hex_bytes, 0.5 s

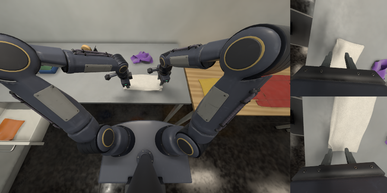R 106 560 405, -4 99 13, -25 -13 96, 40. L -124 560 384, 0 99 17, -25 -16 95, 40. Base. Head 0 63. Camera 1487, 0 89 45, 100 0 0

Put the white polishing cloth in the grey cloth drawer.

9289BE8488A88AB39EA3069279180E80881238AA1F800800800800800
